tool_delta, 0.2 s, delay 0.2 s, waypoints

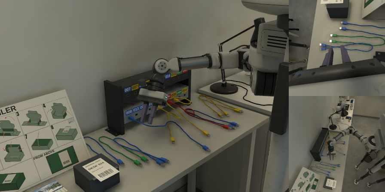R -11 555 1101, -29 83 -48, -85 0 52, 24. Camera 1457, -1 38 93, 100 3 0

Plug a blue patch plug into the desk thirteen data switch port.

R508488504518500474500
